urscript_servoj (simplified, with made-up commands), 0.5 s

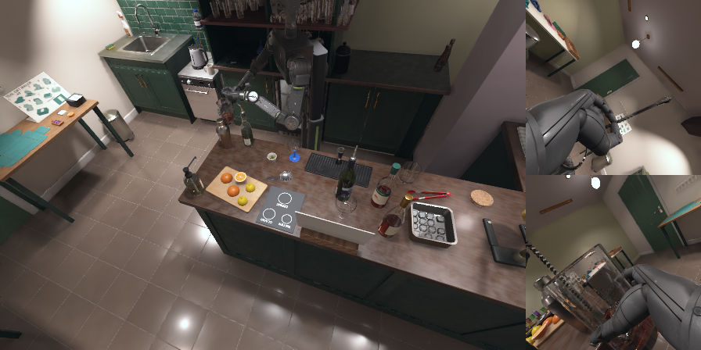R joints 24 36 -55 95 -17 2 140, 521 -17 110, 10 98 -18, 100 -9 3, 81, tips 12 -9 103, 17 91 103, 2 90 106, -12 89 103, -23 88 85. L joints 8 16 -38 121 -32 -26 146, 498 -20 280, 44 -87 22, -90 -44 4, 0, tips 14 -34 90, 16 -46 91, 5 -38 54, -9 -36 47, -18 -35 43. Torso joints 923. Base. Camera 537 1416 1141, -8 -61 -79, -96 26 -10
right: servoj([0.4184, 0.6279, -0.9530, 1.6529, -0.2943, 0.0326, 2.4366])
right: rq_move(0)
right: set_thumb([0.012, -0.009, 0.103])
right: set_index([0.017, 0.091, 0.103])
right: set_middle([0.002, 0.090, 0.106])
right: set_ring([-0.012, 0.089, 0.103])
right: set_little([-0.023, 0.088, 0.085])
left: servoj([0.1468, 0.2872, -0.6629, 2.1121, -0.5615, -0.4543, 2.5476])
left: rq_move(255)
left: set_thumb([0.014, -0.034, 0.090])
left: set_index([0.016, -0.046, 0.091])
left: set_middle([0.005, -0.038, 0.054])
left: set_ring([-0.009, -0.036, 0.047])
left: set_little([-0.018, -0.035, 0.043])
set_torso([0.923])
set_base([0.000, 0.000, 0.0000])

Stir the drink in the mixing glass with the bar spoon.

right: servoj([0.4180, 0.6309, -0.9524, 1.6584, -0.2939, 0.0300, 2.4372])
right: rq_move(28)
right: set_thumb([0.013, 0.027, 0.103])
right: set_index([0.017, 0.064, 0.107])
right: set_middle([0.004, 0.071, 0.107])
right: set_ring([-0.010, 0.076, 0.105])
left: servoj([0.2529, 0.2991, -0.6299, 1.9887, -0.4806, -0.3965, 2.5607])
left: rq_move(253)
left: set_thumb([0.015, -0.038, 0.088])
left: set_index([0.016, -0.042, 0.088])
left: set_middle([0.005, -0.037, 0.053])
